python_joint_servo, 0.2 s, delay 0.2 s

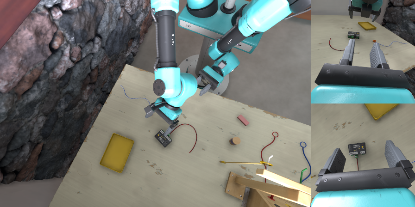R joints -20 56 69 111 -39 78, 796 11 130, 67 -15 -73, -25 -97 -4, 94. L joints -16 50 138 -1 -93 157, 579 81 113, 95 -31 3, -31 -95 -6, 38. Camera 899 122 772, -25 -24 -94, -51 86 -8
right.servo_j([-0.345, 0.986, 1.207, 1.930, -0.682, 1.368])
right.gripper.move(0.094)
left.servo_j([-0.285, 0.866, 2.411, -0.025, -1.630, 2.747])
left.gripper.move(0.038)

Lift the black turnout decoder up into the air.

right.servo_j([-0.398, 1.069, 1.117, 1.974, -0.773, 1.358])
left.servo_j([-0.291, 0.906, 2.404, -0.057, -1.699, 2.760])
